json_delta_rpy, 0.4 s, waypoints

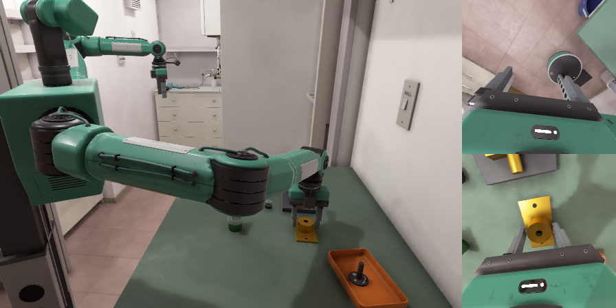R 681 -329 1032, 0 -1 -100, 86 -51 0, 58. L 418 525 1319, 0 0 -100, 0 -100 0, 110. Base. Camera 189 -931 1546, 35 86 -36, 92 -38 -1

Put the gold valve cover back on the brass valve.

{"right": {"position": {"x": 0.0, "y": -0.1, "z": -0.7}, "rotation": {"roll": 0.0, "pitch": 0.1, "yaw": 0.0}, "grip": 0.16}, "left": {"position": {"x": -0.1, "y": 0.3, "z": -0.1}, "rotation": {"roll": 0.0, "pitch": -0.1, "yaw": 0.0}}}
